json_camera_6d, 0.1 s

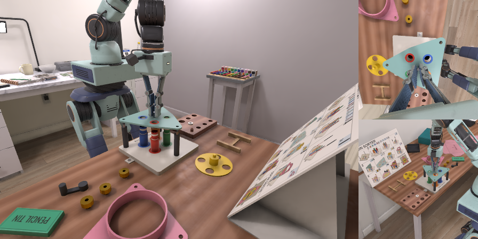R -80 -30 639, -3 91 40, -93 -17 33, 9. Base. Camera 1153, 2 -91 -40
{"arm": {"position": [-0.080, -0.030, 0.639], "rotation": [-0.368, 0.367, -0.854, -0.930, -0.170, 0.327], "gripper": 0.009}, "base": [0.000, 0.000, 0.000]}

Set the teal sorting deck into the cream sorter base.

{"arm": {"position": [-0.080, -0.028, 0.639], "rotation": [-0.367, 0.367, -0.855, -0.930, -0.169, 0.326], "gripper": 0.000}, "base": [0.000, 0.000, 0.000]}
